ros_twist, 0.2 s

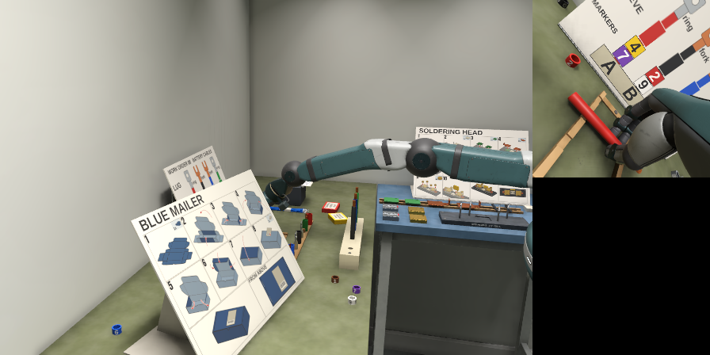R 882 -17 837, 13 -16 -98, 98 18 10, 8, tips 15 35 124, 24 58 125, 6 58 125. Base. Camera 303 1157 1339, 40 -88 -25, -91 -41 0

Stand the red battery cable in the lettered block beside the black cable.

twist: {linear: {x: -0.001, y: 0.000, z: 0.008}, angular: {x: 0.00, y: 0.00, z: 0.00}}
gripper: {position: 0.000}
thumb: {thumb_x: 0.000, thumb_y: 0.000, thumb_z: 0.000}
index: {index_x: 0.000, index_y: 0.000, index_z: 0.000}
middle: {middle_x: 0.000, middle_y: 0.000, middle_z: 0.000}
cmd_vel: {linear: {x: 0.000, y: 0.000}, angular: {z: 0.00}}
